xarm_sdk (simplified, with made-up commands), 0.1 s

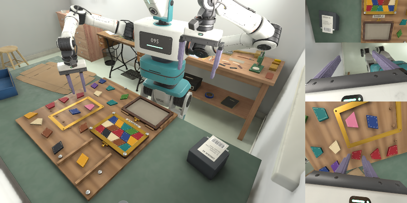R 490 -274 48, 0 0 -100, 81 -59 0, 47. L 330 300 261, 0 0 -100, 0 -100 0, 128. Base. Camera 988 476 602, -69 -39 -61, -51 86 2
right.set_servo_cartesian([490.3, -274.2, 47.5, -179.9, 0.2, 53.9])
right.set_gripper_position(311)
left.set_servo_cartesian([329.9, 299.6, 260.8, 179.9, 0.0, 0.1])
left.set_gripper_position(850)
base.move(0.0, 0.0, 0.0)

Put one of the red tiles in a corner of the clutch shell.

right.set_servo_cartesian([491.0, -273.8, 44.5, -179.9, 0.2, 54.0])
base.move(-0.1, 0.0, 0.0)
